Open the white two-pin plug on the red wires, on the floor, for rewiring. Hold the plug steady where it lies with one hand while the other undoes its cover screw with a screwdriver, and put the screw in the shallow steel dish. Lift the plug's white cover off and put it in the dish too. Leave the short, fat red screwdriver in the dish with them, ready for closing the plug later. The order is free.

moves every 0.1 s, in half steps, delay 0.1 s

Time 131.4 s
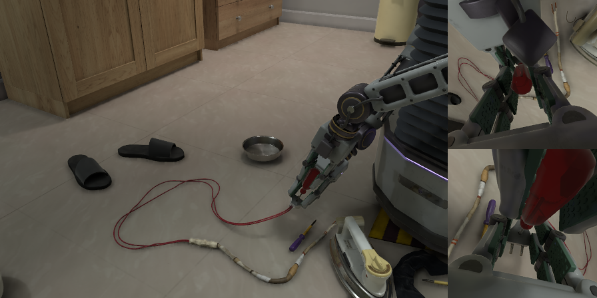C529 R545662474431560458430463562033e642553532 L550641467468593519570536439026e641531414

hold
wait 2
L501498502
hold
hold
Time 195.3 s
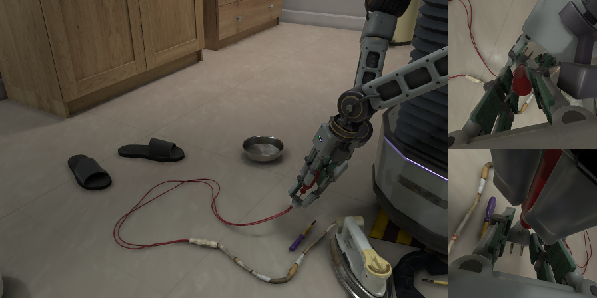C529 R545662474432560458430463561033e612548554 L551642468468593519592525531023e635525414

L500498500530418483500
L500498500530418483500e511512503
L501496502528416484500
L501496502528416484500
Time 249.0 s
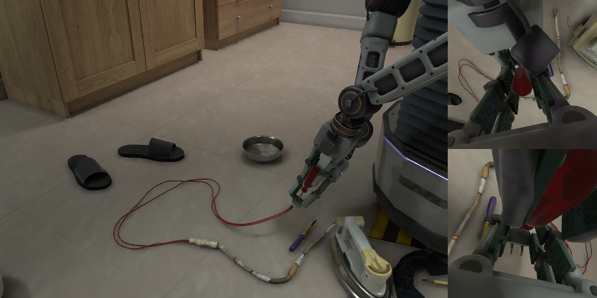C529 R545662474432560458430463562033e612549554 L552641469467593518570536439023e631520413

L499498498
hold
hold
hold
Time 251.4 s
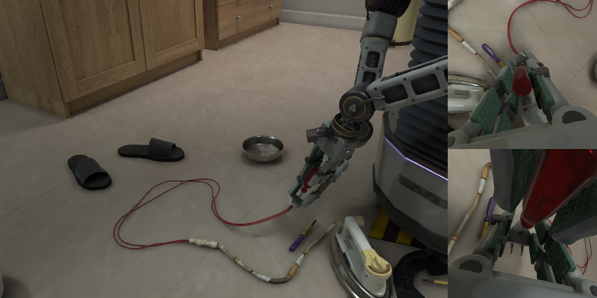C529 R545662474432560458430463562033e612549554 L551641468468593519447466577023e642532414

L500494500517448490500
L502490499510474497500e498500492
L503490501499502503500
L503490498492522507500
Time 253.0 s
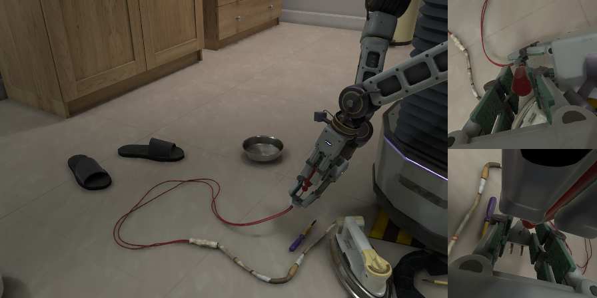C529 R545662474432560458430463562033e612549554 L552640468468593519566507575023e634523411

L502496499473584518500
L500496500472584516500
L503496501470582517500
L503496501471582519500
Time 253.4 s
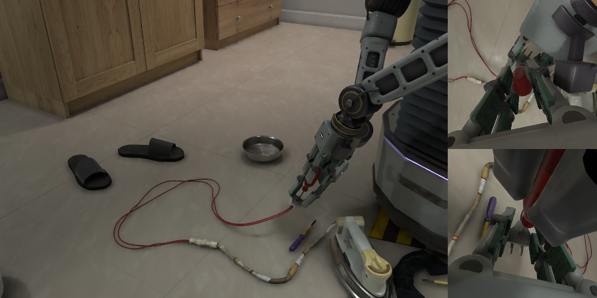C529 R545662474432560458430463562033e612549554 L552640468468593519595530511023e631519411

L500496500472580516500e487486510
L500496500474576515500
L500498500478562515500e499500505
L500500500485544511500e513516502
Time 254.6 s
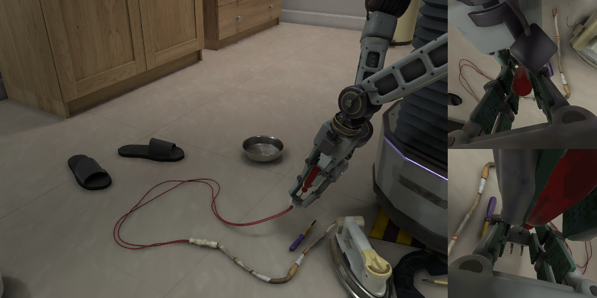C529 R545662474432560458430463561033e612549554 L552641469468593518570536439023e631520413

hold
L501498502
L500498500
L499496498
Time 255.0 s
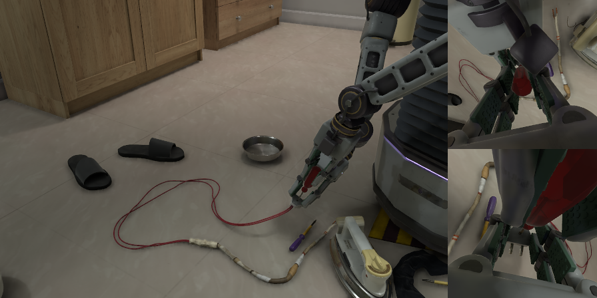C529 R545662474432560458430463562033e612549554 L552641469468593518570536439023e631520413

hold
L502496499
hold
hold
L502496499512466493500
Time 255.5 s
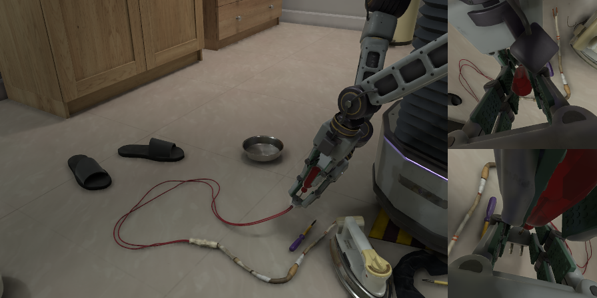C529 R545662474432560458430463562033e612549554 L551641469468593518570537439023e631520413

L502496499524430486500
L501498497530418483500
L501496497530418483500
L502496499530416483500
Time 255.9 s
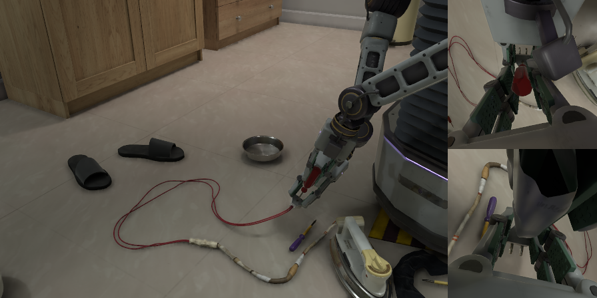C529 R545662474432560458430463562033e612549554 L551641468468593519591536477023e633523413

L502496499530416483500e510514501
L500496500529418481500
L499496498529418481500
L503498501528416484500
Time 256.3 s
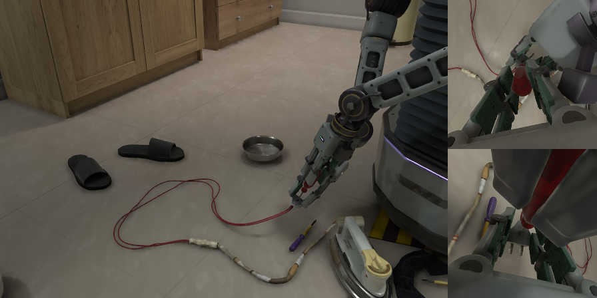C529 R545662474432560458430463561033e612549554 L551641468468593519588522542023e636526412

L502496499528416484500
L502496499530418483500e513514506
L501496497531418482500
L502496499530416483500
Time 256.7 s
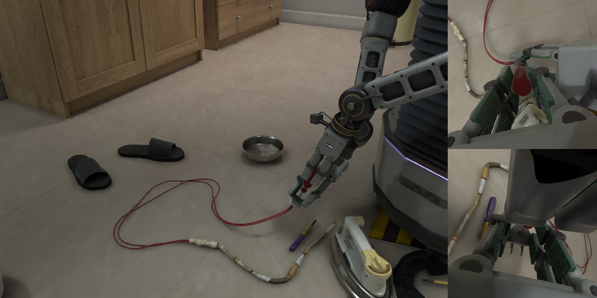C529 R545662474432560458430463562033e612549554 L552641468468593519547498588023e640529413

L501496502527416482500
L500496500528422484500e508510507
L500496500526428485500
L499496498524432486500e501502502
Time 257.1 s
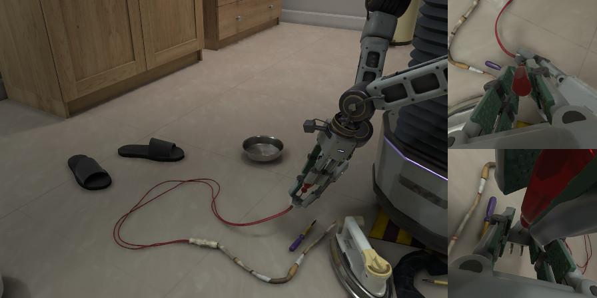C529 R545662474432560458430463562033e612549554 L552641468468593519487476596023e643532414

L501496502523434487500e498498501
L500496500523434487500e497498499
L500496500523434487500e498500501
L500494500516452491500
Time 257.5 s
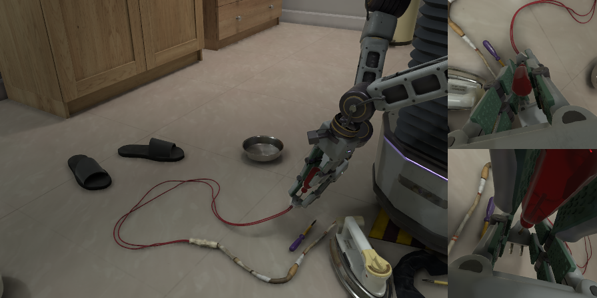C529 R545662474432560458430463562033e612549554 L552641468468593519440465572023e643533414

L503490498508478498500
L503488498499504503500
L503492498492524507500
L503494501484546509500e485486495
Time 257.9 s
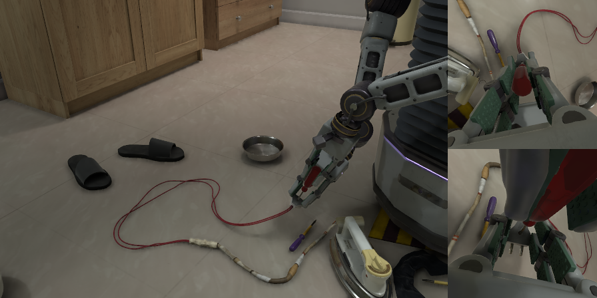C529 R545662474432560458430463562033e612549554 L552640468468593519426463556023e644533413

L502496499476568514500
L500496500470582517500
L500496500470586517500
L503496501470586517500e477480497
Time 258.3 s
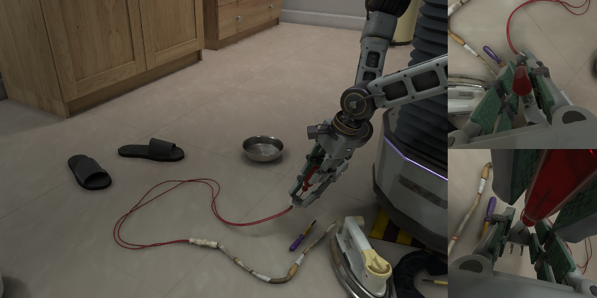C529 R545662474432560458430463562033e612549554 L552640468468593519464469588023e641530411

L502496499471586519500
L503496501471584519500
L500496500472582516500
L501496502470582517500e481480506
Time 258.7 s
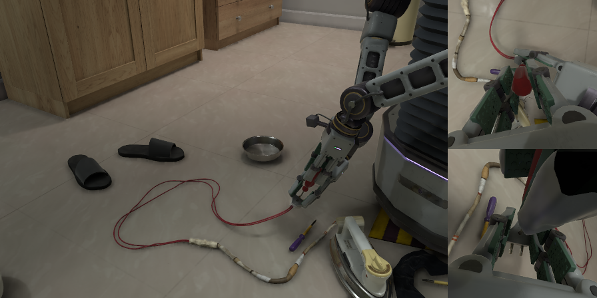C529 R545662474432560458430463562033e612549554 L552640468468593519528490596023e637526410

L501496502470584517500
L500496500470584517500
L500496500472582516500
L503496501473582518500e483482503
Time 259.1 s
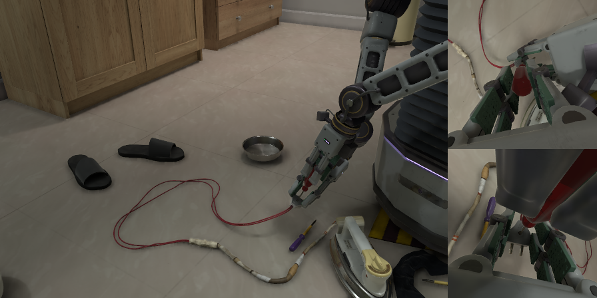C529 R545662474432560458430463562033e612549554 L552640468468593519578515561023e633522411

L502496499473584518500
L502496499471584519500
L503496501470582517500
L501496502470582517500e487486510
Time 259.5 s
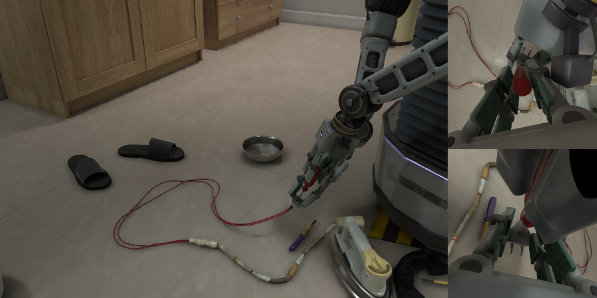C529 R545662474432560458430463562033e612549554 L552640468468593519595531508023e630519411

L500496500474576515500
L501498497482558513500e503506501
L499500498489538509500e514518501
L499502498
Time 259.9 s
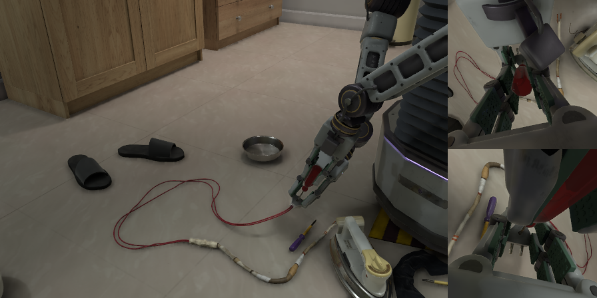C529 R545662474432560458430463562033e612549554 L552640468468593519578537449023e629517412

L498500501498504501500e509514504
L501498502e506510503
L504498502498500501500
hold
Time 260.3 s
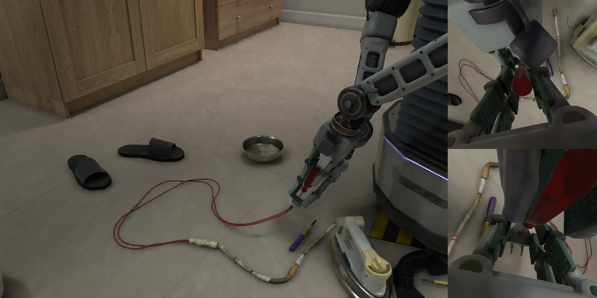C529 R545662474432560458430463562033e612549554 L551641468468593519571536439023e631520413

L505498504
L504496502
L505496504
L503496501
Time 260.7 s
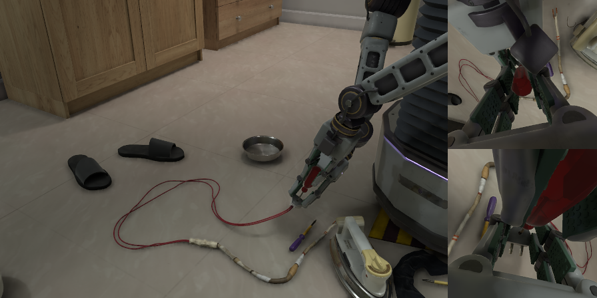C529 R546662474432560458430463561033e612549554 L552641469468593518570536439023e631520413

hold
L499498498
hold
hold
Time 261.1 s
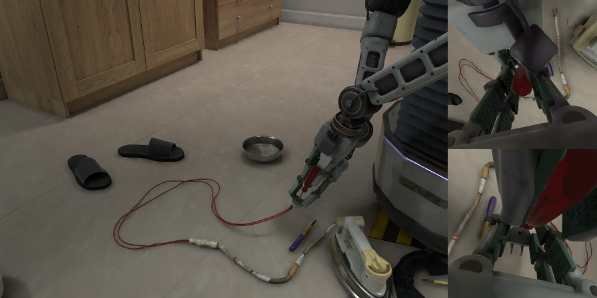C529 R545662474432560458430463562033e612549554 L552641469468593518570537439023e631520413

L502496499
hold
hold
L500496500512466493500
L502496499524432486500
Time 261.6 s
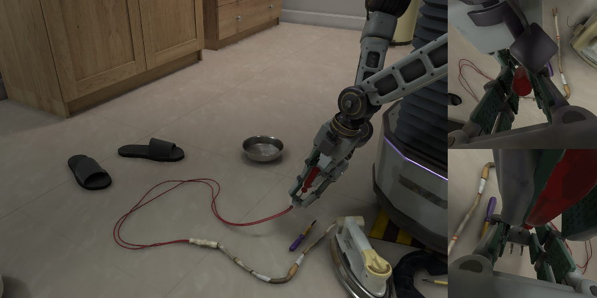C529 R545662474432560458430463562033e612549554 L551641468468593518570536439023e631520413

L502496499530418483500
L502496499530416483500e511514499
L502496499530416483500
L502496499530418483500
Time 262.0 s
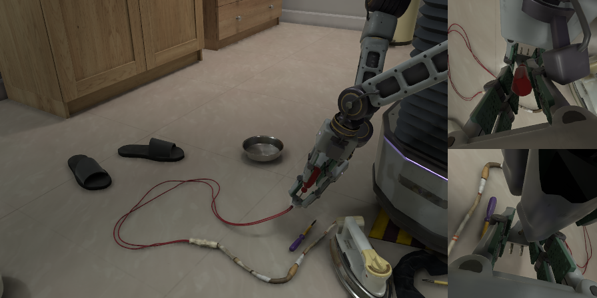C529 R545662474432560458430463561033e612549554 L551641468468593519593535486023e633523413

L502496499530418483500
L500496500529418481500e512514505
L500496500529416481500
L502496499530416483500
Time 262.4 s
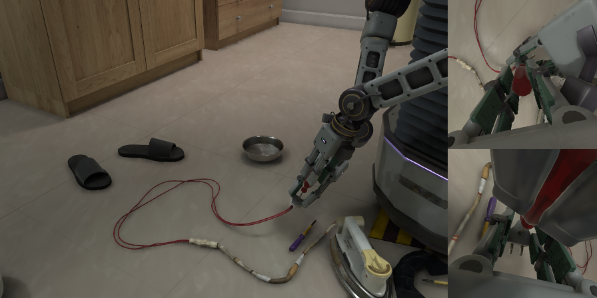C529 R545662474432560458430463562033e612549554 L551641468468593519581516556023e637526412

L502496499530418483500
L502496499530418483500e511512507
L500496500530416483500
L500496500530416483500
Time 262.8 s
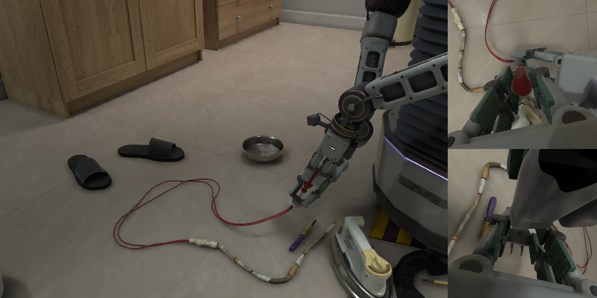C529 R545662474432560458430463561033e612549554 L552641468468593519533492594023e640530413

L502496499528422484500
L501496502524428486500e506508503
L500496500524432486500
L499496498524434486500e499500503
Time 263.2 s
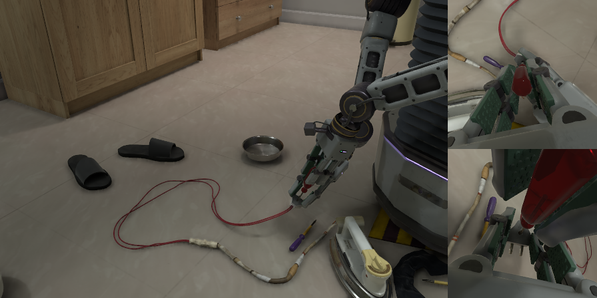C529 R545662474432560458430463562033e612549554 L552641468468593519474472592023e643532414

L500496500523434487500e496496500
L500496500523434487500
L501494502516450491500
L502490499508478498500
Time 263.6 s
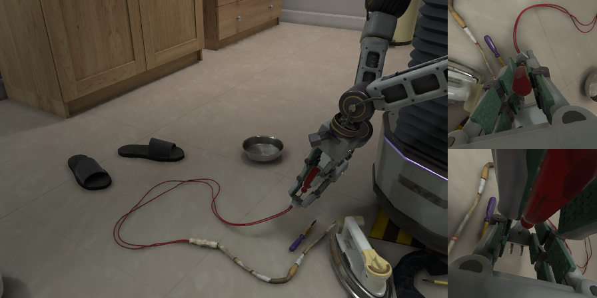C529 R545662474432560458430463562033e612549554 L552641468468593519431464563023e643533414

L502488499499506503500
L504492495492524507500
L503494501484546509500
L502496499476570514500
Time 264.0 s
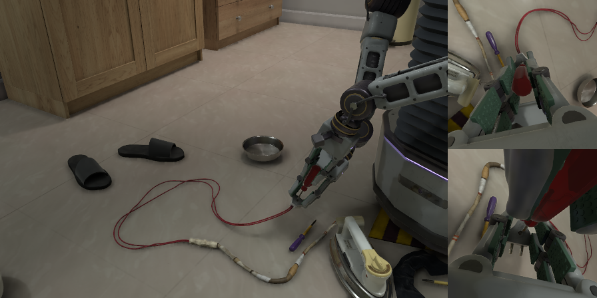C529 R545662474432560458430463562033e612549554 L552640468467593519430463561023e644533412

L501494502470582517500
L502496499470586517500e478478494
L500496500470586517500
L500496500470584517500
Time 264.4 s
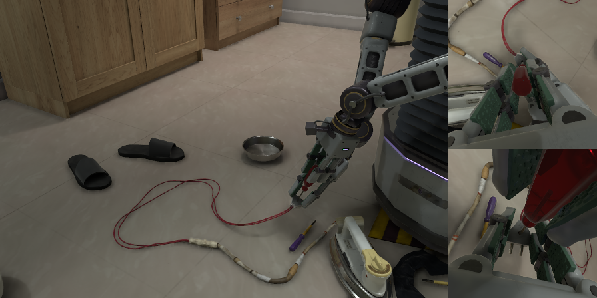C529 R545662474432560458430463562033e612549554 L552640468468593519480474594023e641530411

L503498501473584518500
L502496499473584518500e481480499
L503496501470582517500
L499494503470582517500
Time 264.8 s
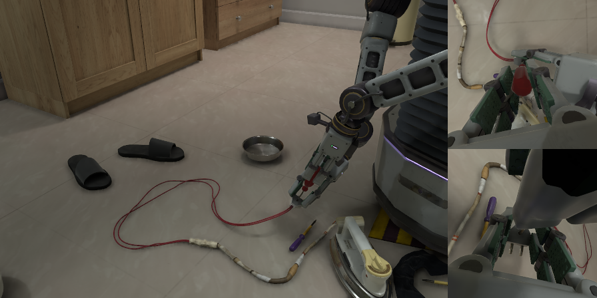C529 R545662474432560458430463562033e612549554 L552640468468593519543496590023e637526410

L502498499472582516500
L501496497473584518500e484482500
L504496502471584519500
L503496501471584519500
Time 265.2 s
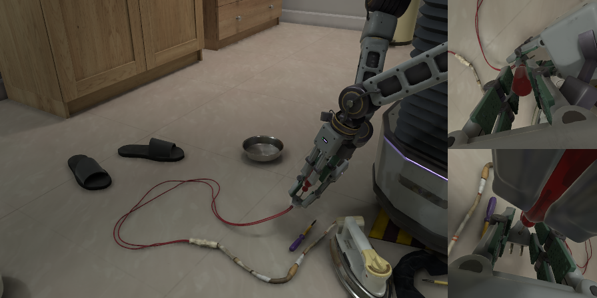C529 R545662474432560458430463562033e612549554 L552640468468593519586520547023e633522411

L502496499472582516500
L501496497470582517500e483484507
L503498501471582519500
L500498500475576517500
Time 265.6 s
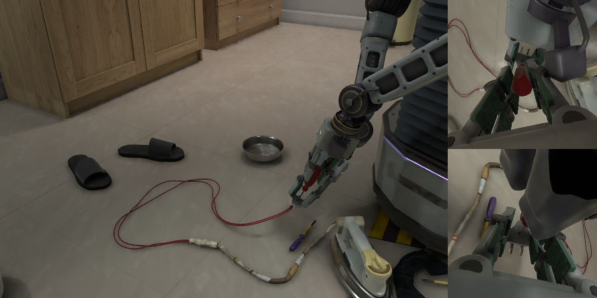C529 R545662474432560458430463562033e612549554 L552640468468593519592535484023e630519411

L500498500481558511500e503504505
L497498499486538508500e511514503
L500500500
L503502501499504503500
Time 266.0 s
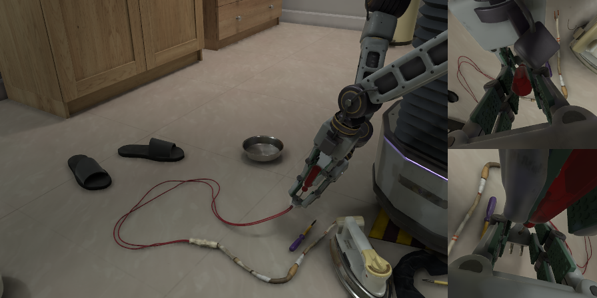C529 R545662474432560458430463562033e612549554 L552640468468593519574537443023e630519412

hold
L503496501500500500500
L504496502
hold
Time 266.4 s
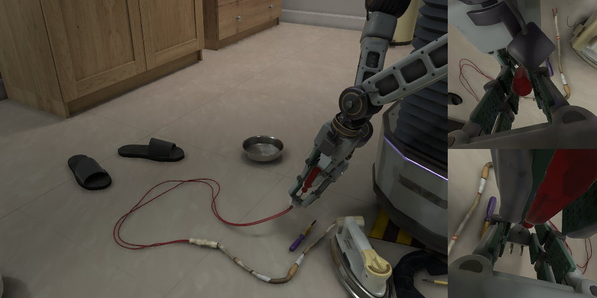C529 R545662474432560458430463562033e612549554 L552641468467593519570537439023e631520412

L505496504
Le507512500
L501496502
L500498500
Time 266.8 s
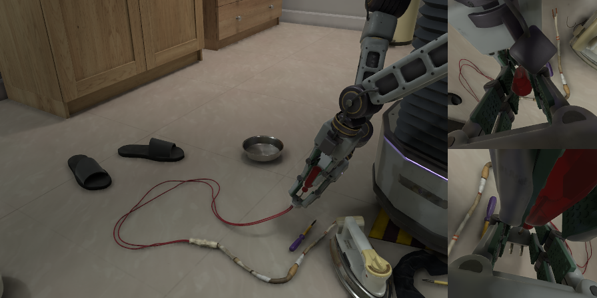C529 R546662474432560458430463562033e612549554 L552641469467593518570536439023e631520412

L499498498
hold
hold
L500496500512466493500
